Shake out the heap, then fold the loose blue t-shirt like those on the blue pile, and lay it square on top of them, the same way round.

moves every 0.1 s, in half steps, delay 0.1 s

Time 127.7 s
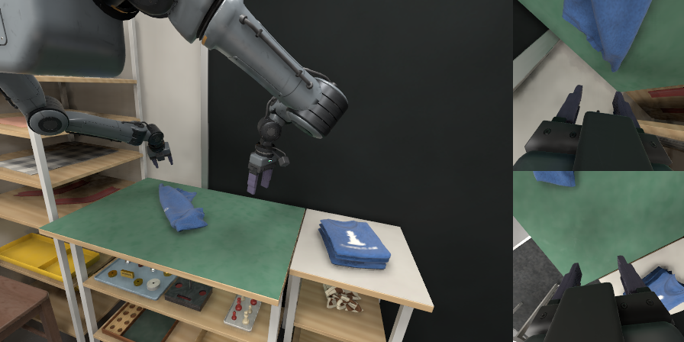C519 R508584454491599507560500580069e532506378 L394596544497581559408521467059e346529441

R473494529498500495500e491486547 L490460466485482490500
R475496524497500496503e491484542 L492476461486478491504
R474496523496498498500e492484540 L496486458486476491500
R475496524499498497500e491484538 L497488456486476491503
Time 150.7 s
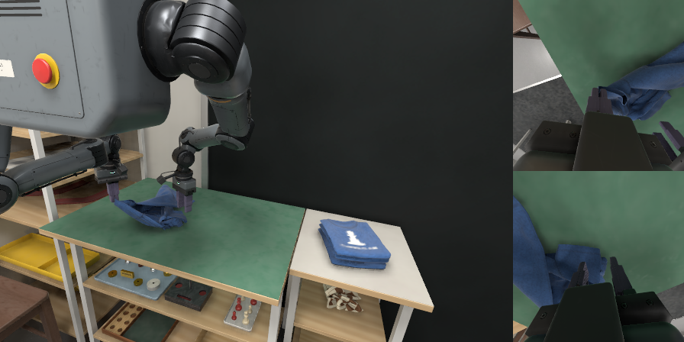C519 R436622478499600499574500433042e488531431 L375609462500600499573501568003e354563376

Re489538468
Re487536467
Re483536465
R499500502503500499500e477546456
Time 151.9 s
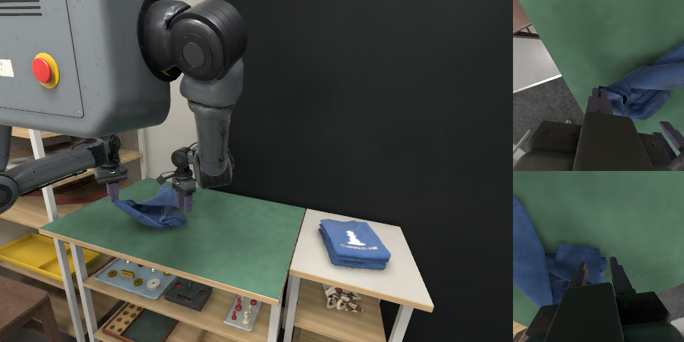C519 R436622478500600500574500433042e476553408 L375609462500600499573501568003e354563376

R500500500
hold
hold
hold
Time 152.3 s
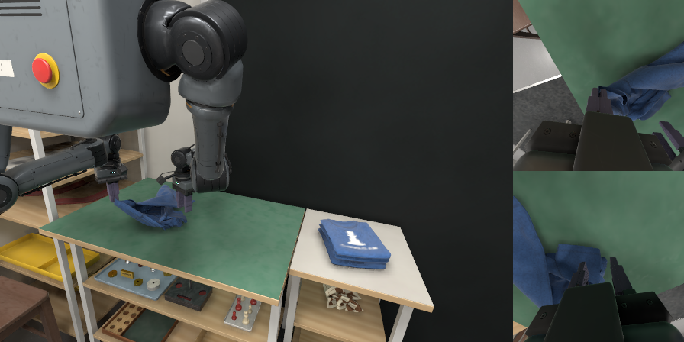C519 R436622478500600500574500433042e475554405 L375609463500600499573501568003e354563376

hold
R500508504500506500500
R500516509500514500500
R503522512498520499500
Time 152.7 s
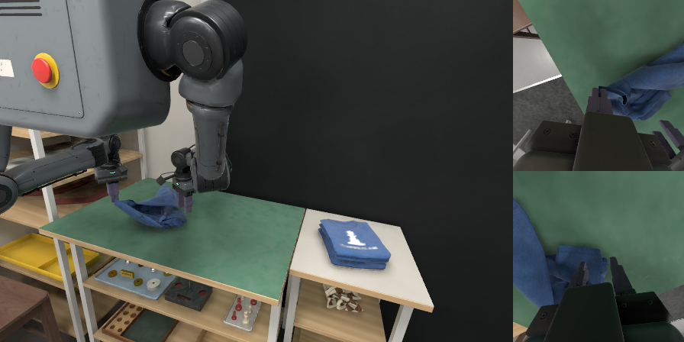C519 R436623479500600500572500430042e475554406 L375609462500600499573501568003e354563376

R502528514500524500500
R501530512500526500500
R502532505500524500500
R499534502500514500500
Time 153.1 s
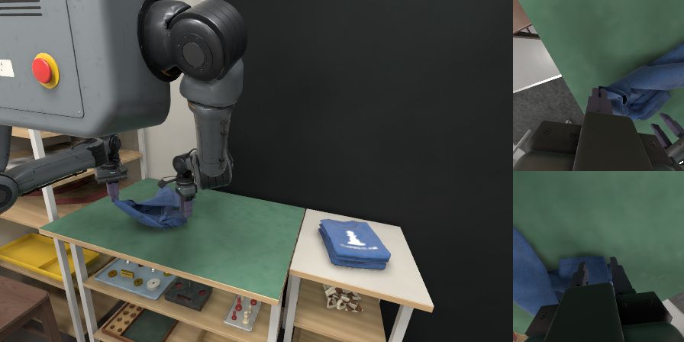C519 R437629481500600499558499418042e476552408 L375609462500600499573501568003e354563376

R500534500500506500500
R500526500
R500518500
hold
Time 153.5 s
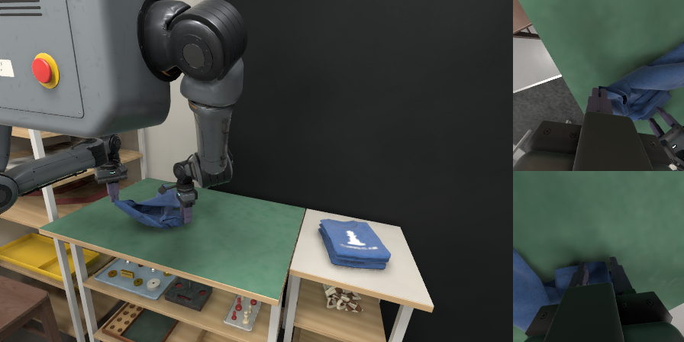C519 R437636481500600499554499416042e476551410 L375609462500600499573501568003e354563376

hold
hold
hold
R500502500
hold
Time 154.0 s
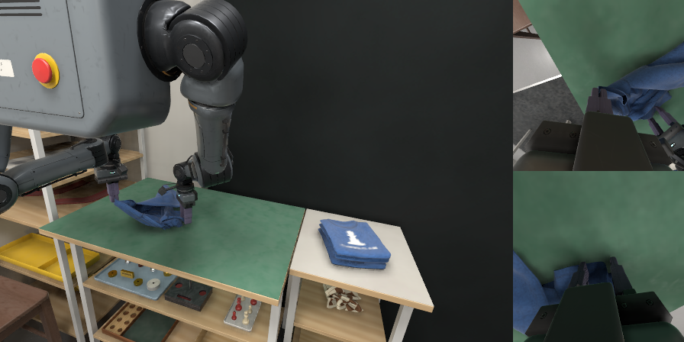C519 R437637481500600499554499416042e476551410 L375609462500600499573501568003e354563376

R500502500
R500502500
R500502500
R500504500
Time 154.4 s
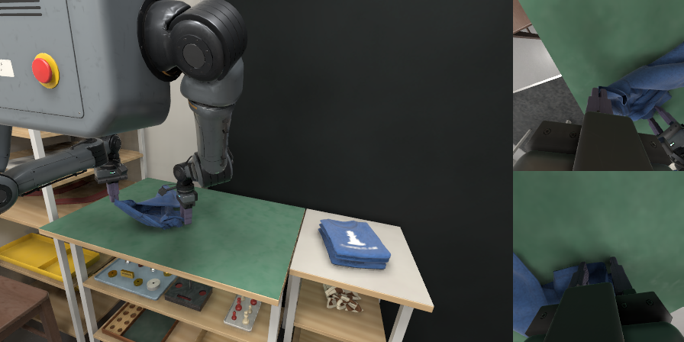C519 R437637481500600499554499416042e476551410 L375609462500600499573501568003e354563376

R500504500500500500493
hold
hold
hold
hold
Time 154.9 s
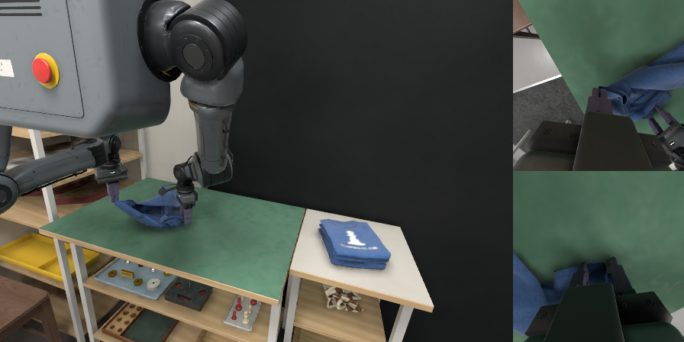C519 R437637482500600500554500416040e475551410 L375609462500600499573501568003e354563376

hold
R501504498
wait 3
R502506496500500500490
R502504496500500500490
R502504496499500497490
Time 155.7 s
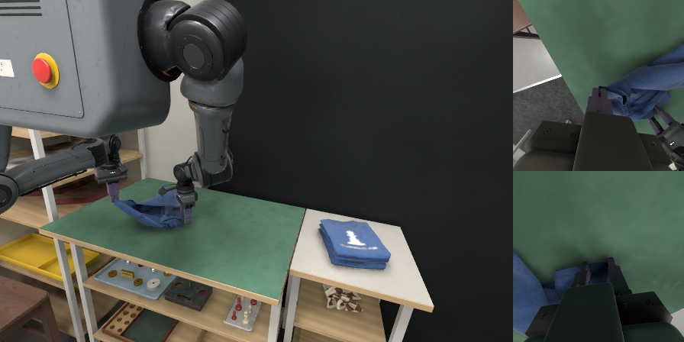C519 R436637482499600500554500416035e476551410 L375609463500600499573501568003e354563376

hold
R502506496500500500503
R502506496500500500500
R502506496498500499494
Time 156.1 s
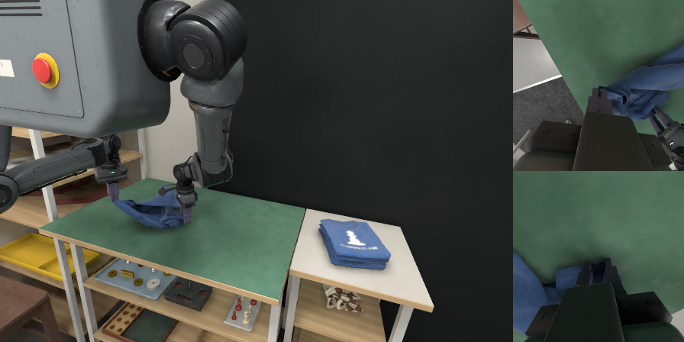C519 R436637482499600500554501416025e476551410 L375609463500600499573501568003e354563376

hold
R502506496498500499494
R501506498501500498490
R501506498501500498490
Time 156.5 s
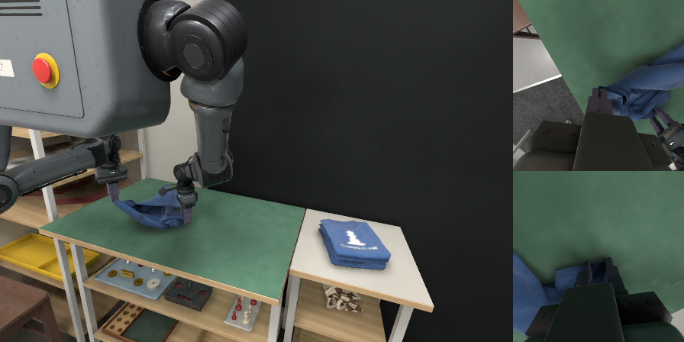C519 R437637482499600500554500416028e476551410 L375609462500600499573501568003e354563376

R502506496498500499490
R501504498
hold
R503504495499500497503
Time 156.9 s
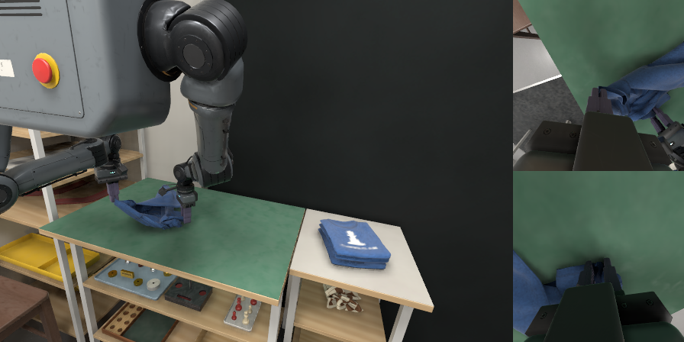C519 R436637482499600500554500416018e475551410 L375609463500600499573501568003e354563376

R503506495
R502506496500500500494
hold
hold
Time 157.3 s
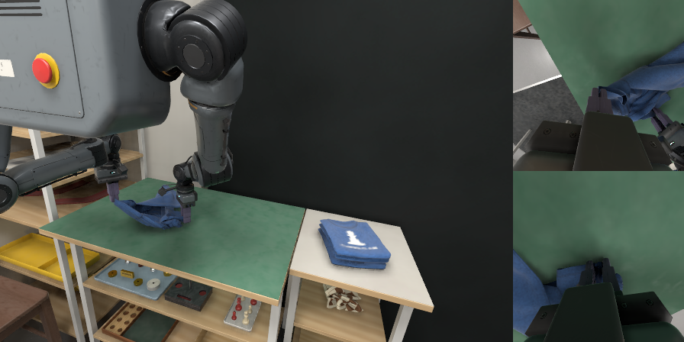C519 R436637482500600500554500416018e476551410 L375609463500600499573501568003e354563376

R502506496498500499490
hold
R503506495498500499503
R503506495499500497496
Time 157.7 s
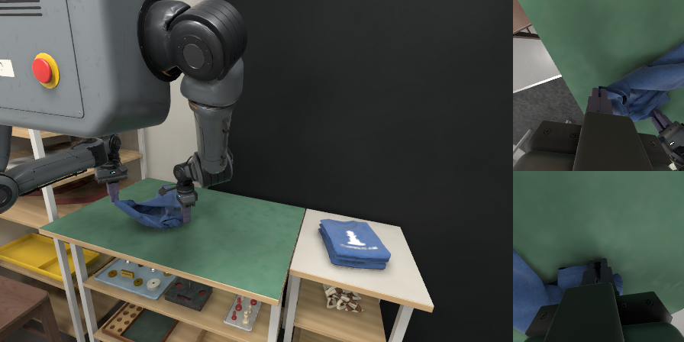C519 R436637482499600500554500416012e475551410 L375609463500600499573501568003e354563376

hold
hold
hold
hold
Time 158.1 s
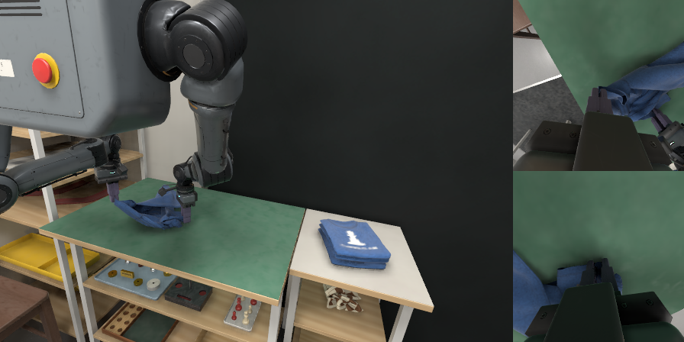C519 R437637482500600500554500416011e475551410 L375609463500600499573501568003e354563376

hold
R503508495
hold
R503508495500500500495
R503506495
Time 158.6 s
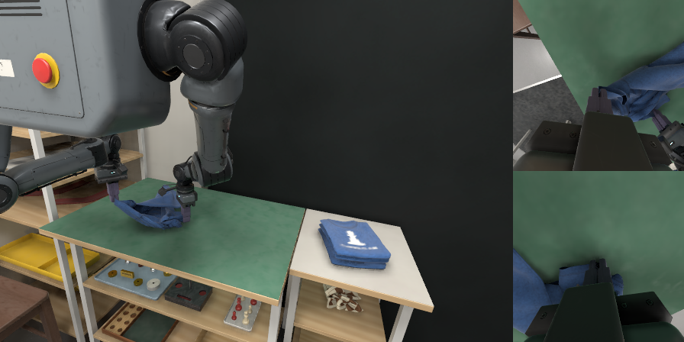C519 R436637482500600500554500416004e475551410 L375609463500600499573501568003e354563376

hold
hold
R503508495
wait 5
R511488492499506497500 L503494504503496499500
R520466490501510498500 L506488512505492498500
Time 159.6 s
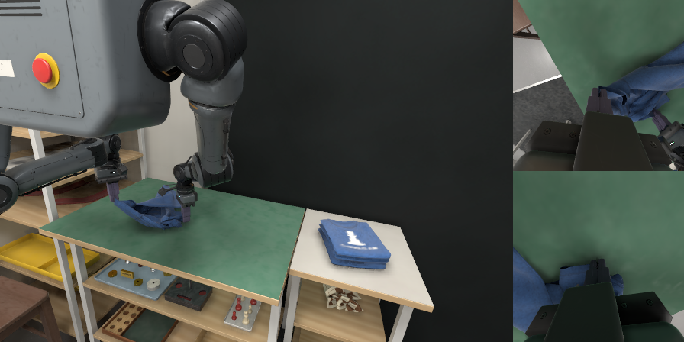C519 R437637482500600500554501416004e476551410 L375609463500600499573501568003e354563376

R529444490503512499500 L511480519508490497500
R538428490504516497500 L513474524508488497500
R543426489504518497500 L512472526508486497500
R546428487504518497500 L513470528509486495500
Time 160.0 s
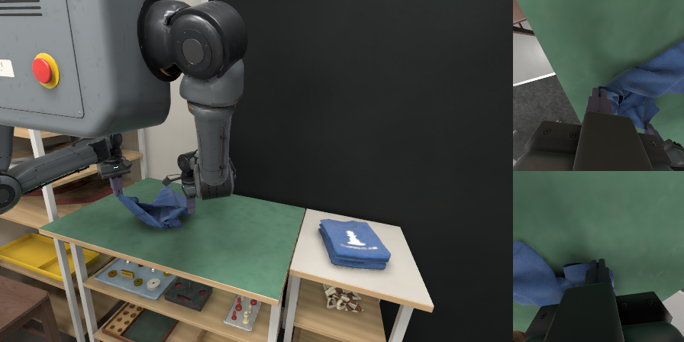C519 R444624479501600503545503410004e478557401 L378604467502600505567495574003e354563378

R551432487508520497500 L517468530511488496500
R554436488512522497500 L519466529512488494500
R557438487514522498500 L521464530512488494500
R562438487513522500500 L523462531512488494500
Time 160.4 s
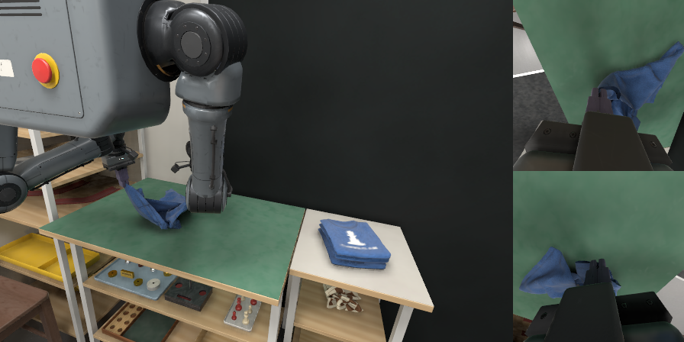C519 R455609477503599511530509405004e476561390 L382596474505599513559486580003e353564383

R564440486513522500500e492508465 L522460533512488494500
R566442487514522498500e495506469 L524460534512488493500
R568442488514522498500e498508472 L526458534512488493500
R569442486516522499500e497506474 L526458533512488493500
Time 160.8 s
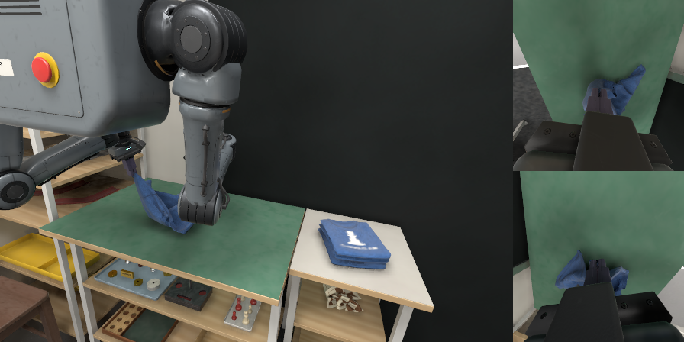C519 R470595474506598521514520403004e475564381 L387587481508597523551476583003e353565389

R563442488516520499500e493504477 L524456534512488493500
R563442488515520501500e493502483 L524456534512490493500
R565442489517520502500e488502488 L525456532513490491500
R565442489517520502500e487500489 L525456532513490491500
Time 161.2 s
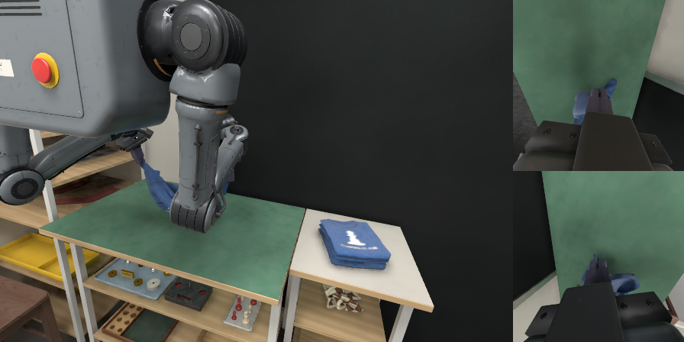C519 R484582471510594532499532405004e472565376 L392577489511594533542466584003e352565397

R565442489519520502500e499502488 L525454532513490491500
R565440494519520502500e502502492 L524452534515490492500
R566442492517518502500e504502495 L525452532516490490500
R562444490516518503500 L523452531514490489500
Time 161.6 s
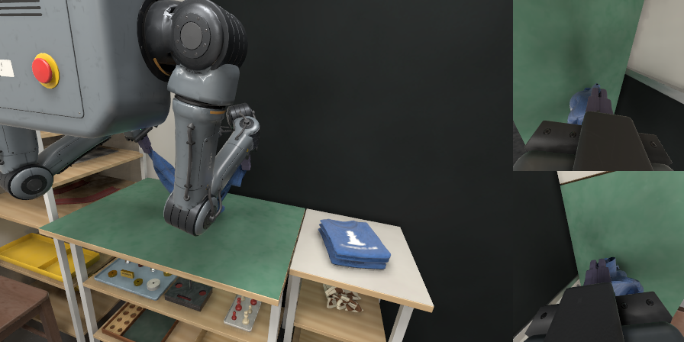C519 R499569469513589543484545412004e470565374 L398567496514589544532454583003e352565405

R550456493514514502500e504500500 L520462523511492492500
R535470497511510501500e519502493 L512474517507494495500
R519484498 L507488508
hold
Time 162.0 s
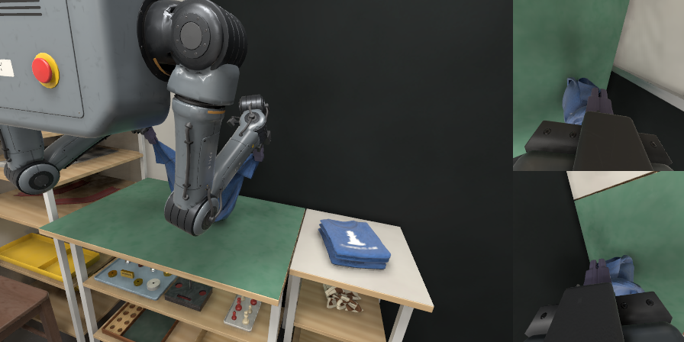C519 R509560467516585550475552418003e471565374 L402559500516585550525447581003e352564411

R500500500500502500500 L500500500502500501500
hold
hold
hold
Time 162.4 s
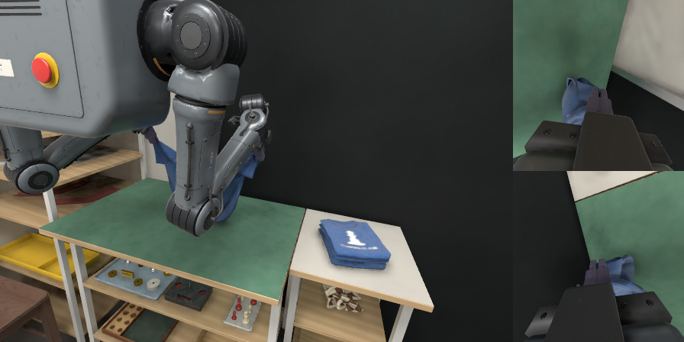C519 R509560467516585549475552418003e472565374 L402560500516585551525447581003e352564411

R500498500 L497498501
R500490500e499490497 L497490501e502490501
R500480500e501480498 L500478500e502478501
R499470502e502470496 L502470501e500468500
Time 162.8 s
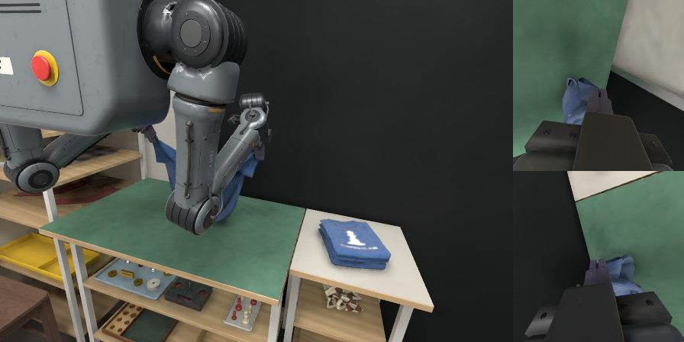C519 R509558467516585550475552418003e471564375 L402558500516585551525447581003e352564411

R500462500e500462500 L500462500e502462501
R500452500e498458504 L500454500e502458505
R500448500e497458507 L500450500e500458509
R500454500e498460504 L500454500e500460504
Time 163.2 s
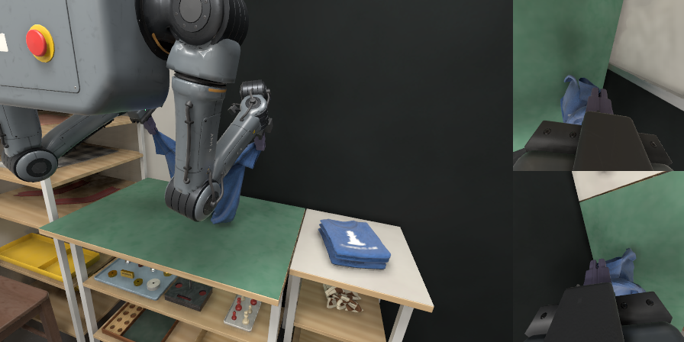C519 R509549467516585549475552418003e471556375 L402548500516585551525447581003e352556412

R500460500e500462500 L500460500e502460501
R500462500e501460498 L500462500e502460501
R500460500e498460499 L500460500e499460502
R500462500e499460497 L500460500e500460500
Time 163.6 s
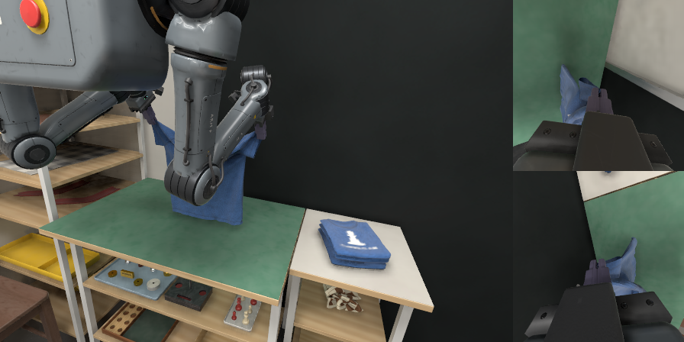C519 R509539467516585549475552418003e471547376 L402539500516585551525447581003e352547413

R500460500e501460498 L500460500e500460500
R500462500e501460498 L500462500e501460498
R500460500e500460500 L500462500e500460500
R500462500e501460498 L500462500e500460500
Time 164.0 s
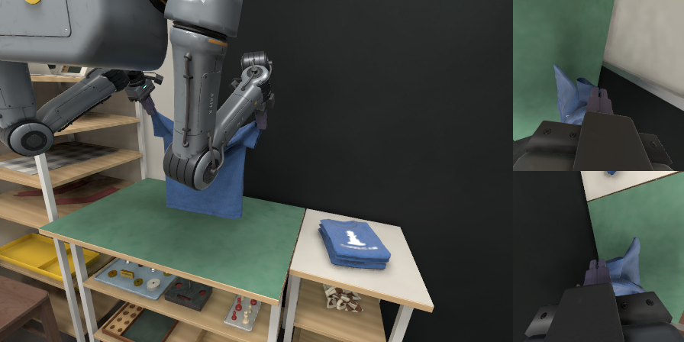C519 R509531467516585549475552418003e471538376 L402530500516585551525447581003e352538413

R500460500e501460498 L500460500e500460500
R500460500e501460498 L500460500e500460500
R500460500e501460498 L500462500e500460500
R502460501e500460500 L500460500e500460500
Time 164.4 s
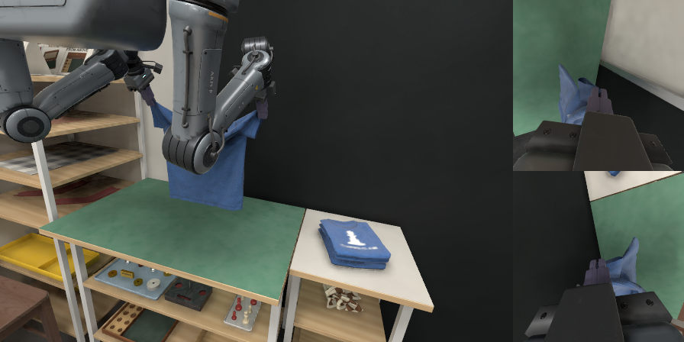C519 R509521467516585549475552418003e471529375 L402521500516585551525447581003e352529413

R500460500e498460499 L500460500e500460500
R500460500e498460499 L499458502e502460501
R500462500e501460498 L499462502e500460500
R500462500e502460496 L500464500e499460497
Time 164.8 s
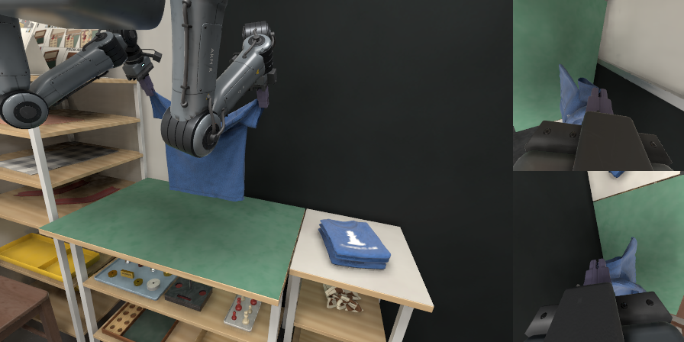C519 R509513467516585549475552418003e471520376 L402512501516585551525447581003e352520413

R500468500e502460492 L499468497e498460495
R500476500e503468490 L500476500e499466493
R500488500e503482495 L500488500e502482496
hold
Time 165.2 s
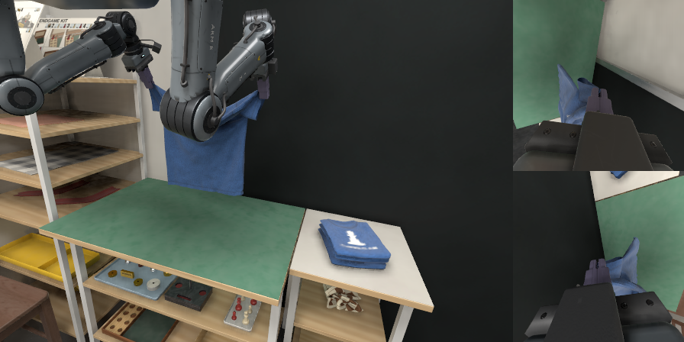C519 R509506467516585550475552418003e471512374 L402506500516585551525447581003e352511411

R500498500
hold
hold
L500498500
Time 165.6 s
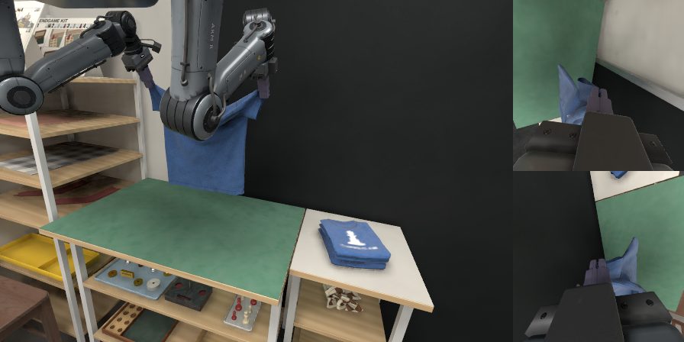C519 R509506467516585549475552418003e471511374 L402506500516585551525447581003e352511411

hold
hold
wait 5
R516492508507500499500 L490494515503498499500
R532488513510498498500 L482488529505498498500
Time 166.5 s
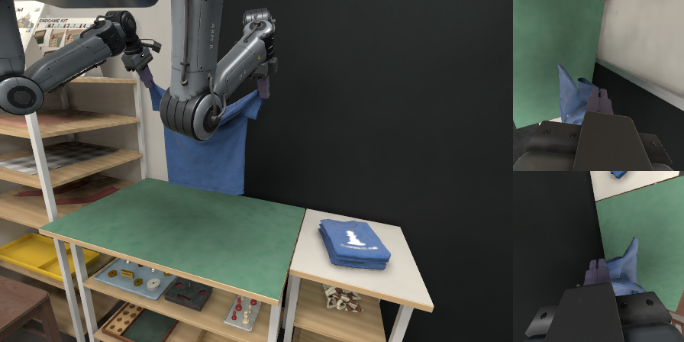C519 R509506468516585550475553419003e471511374 L401506501516584551525446581003e352511411

R532496511507498499500 L482494529
R524510505502500501500e504500500 L482512518
R513540491493502501500e518506477 L483542498495500502500
R503562479488502503500e514506467 L485562484488500506500
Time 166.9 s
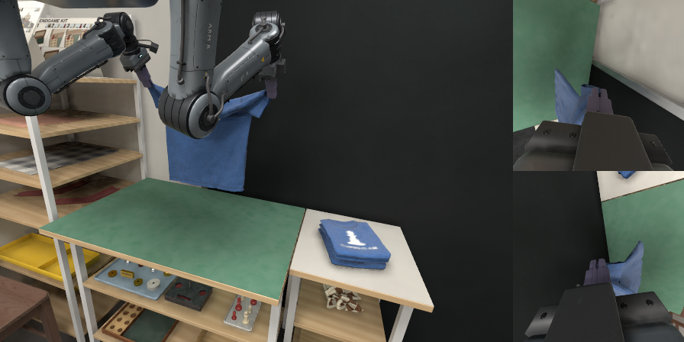C519 R515507469516583553476555420003e470510376 L397507506516584552524445580003e357511411

R499546484492500503500e504504478 L492544485489500504500
R501496503503500499500 L500494504503500499500
R515388547533500491500 L515390547534500490500
R523304577557500483500 L523306577557500483500
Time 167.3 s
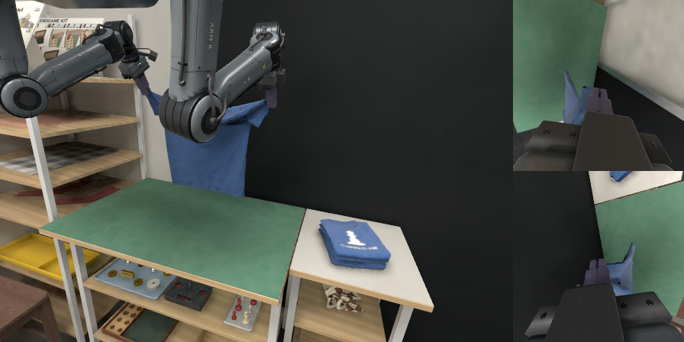C519 R516510468516584552475555420003e472512372 L397510505516584552525446580003e358512407

R517354557542500487500 L516354559542500487500
R505468509511500496500 L504470511511500496500
R486610456472500509500 L489610455472498509500
R476696424443500517500e487512425 L477694423443498517500
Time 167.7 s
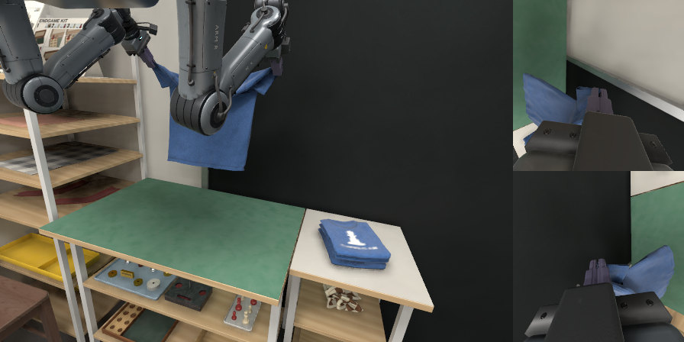C519 R518490476521570568479571433003e474510382 L399490513521571567521429568003e361511417

R482642440458500513500e487504454 L482642440456500512500
R496526489492500503500 L496526489490500502500
R515390547529500490500 L513392546530500492500
R523306577555500482500 L523306577556500485500
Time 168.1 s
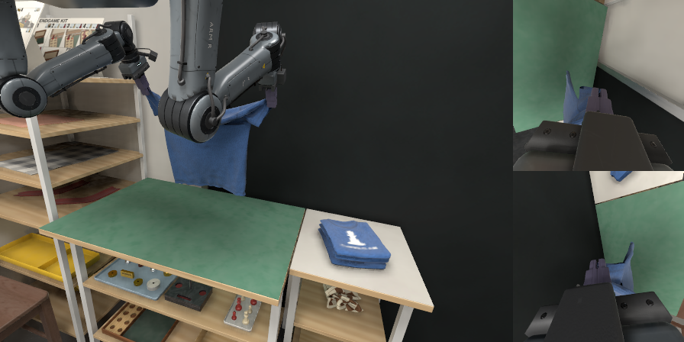C519 R516510469516583553476555420003e472511371 L397510505516584552524446580003e357512406

R517354557542500487500 L517352557542500487500
R504468511510500498500 L504468511511500496500
R488610456471500510500e480506459 L488610456472500509500
R476694424445500518500e479510428 L476694424445500518500
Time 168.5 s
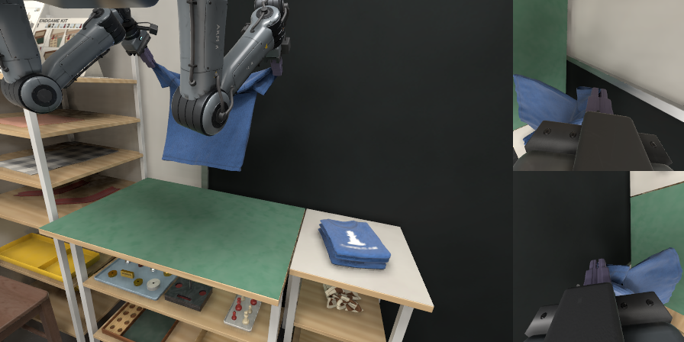C519 R519490476521571568479571432003e474510382 L399490513520571567521430568003e359510417

R482644440458500513500e492508447 L480644439456500512500
R497526488490500502500e499500493 L495528487490500502500
R513388546529500490500e503494544 L514390549531500491500
R523306577557500483500 L525306578557500483500
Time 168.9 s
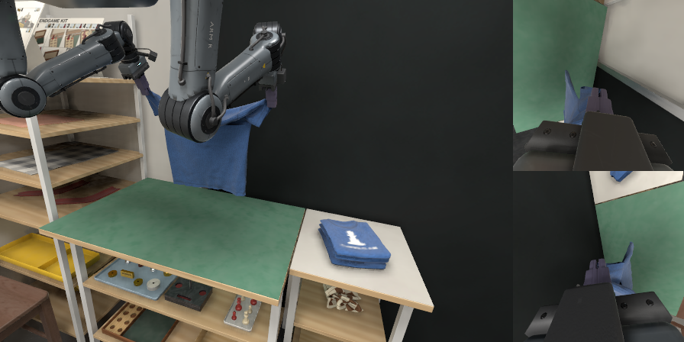C519 R516510469516584553476555420003e472511372 L397510505516584552524445580003e357512406

R517356557544500488500 L517354557542500487500
R504468511510500498500 L504468511510500498500
R488610456469500509500 L488610456471500510500
R478694425443500517500e490512424 L476694424443500517500
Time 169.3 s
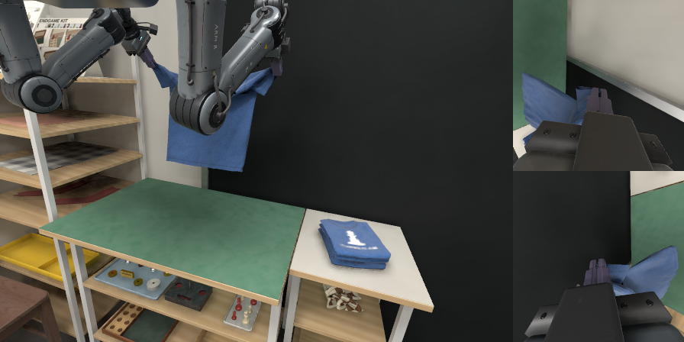C519 R519487477521568570480573435003e473510382 L399487514521569570520427566003e359510417

R483644439458500513500e492508447 L481644438456500512500
R496540485e498500490 L494540484
R507472528505500498500e509496528 L507472528504500500500
R512446544512500494500 L514446544512500497500
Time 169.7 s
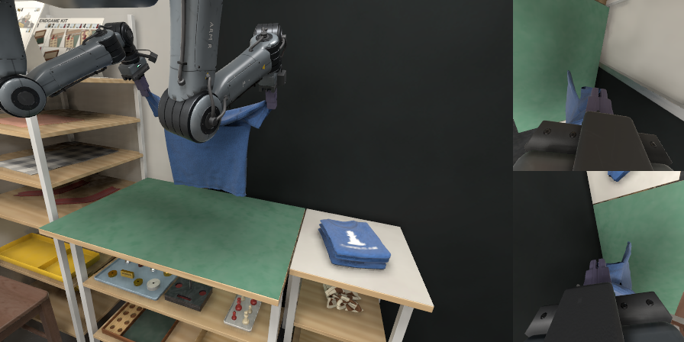C519 R516513468515586549475551418003e472511372 L396513505515586549525449582003e357512407

R511460532508500497500 L510460534511500496500
hold
R498500499
L500498500
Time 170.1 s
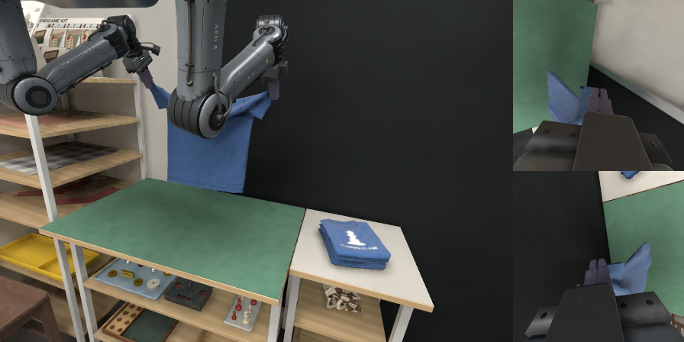C519 R517507473516583553476556421003e474511378 L398507510516583553524444579003e359511413

hold
hold
hold
hold
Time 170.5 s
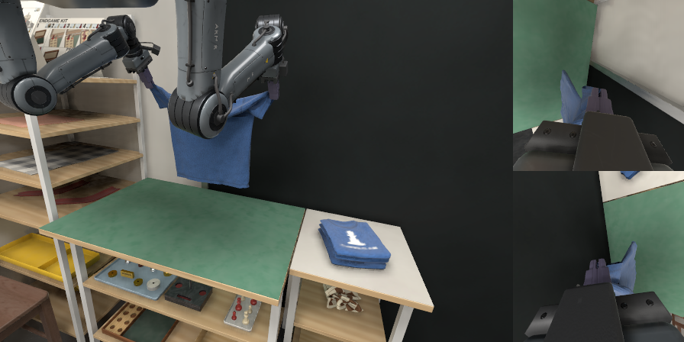C519 R517507473516583553476556421003e474511378 L398507510516583554524444579003e359511413

hold
hold
hold
hold
